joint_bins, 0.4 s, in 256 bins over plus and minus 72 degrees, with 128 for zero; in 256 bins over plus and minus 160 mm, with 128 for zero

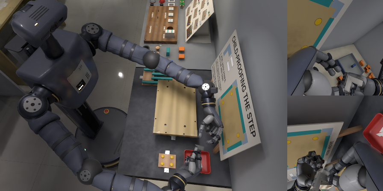R joints 66 24 -60 38 141 -62 53, 720 -97 240, -8 95 29, 60 28 -75, 0, tips 15 38 125, 16 52 126, 6 45 65, -10 43 57, -22 41 52. L joints 71 7 -49 35 109 -52 22, 737 -46 263, -25 -93 -27, -96 20 21, 25, tips 15 -26 124, 23 -66 126, 6 -67 125, -10 -40 66, -21 -39 60. Torso joints 660. Base. Camera 646 -363 1035, -26 47 -85, 92 38 -7

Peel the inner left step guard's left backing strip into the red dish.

128 128 128 128 128 128 128 0 128 128 128 128 128 128 128 128 128 128 128 128 128 128 128 125 126 126 138 121 141 132 67 128 128 128 128 128 128 128 128 128 128 128 128 128 128 128 128 128 128 128
